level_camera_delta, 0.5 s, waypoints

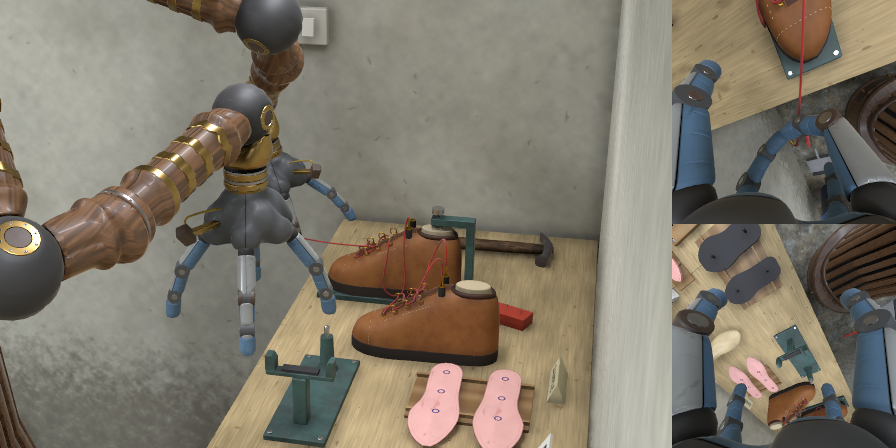R -127 716 1389, 0 100 0, -3 0 100, 195, tips 0 -110 179, 109 0 179, 0 109 179, -109 0 179. L -89 908 2083, 29 96 2, 14 -2 -99, 0, tips 0 7 163, 117 0 177, 0 -9 164, -116 0 176. Base. Camera 1790, 0 39 92, 100 1 0

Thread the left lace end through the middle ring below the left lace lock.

R500500500500500500500t500500500i500500500m500500500r500500500 L535559515501474505501t500484486i500500500m500525477r500500500 B500500500
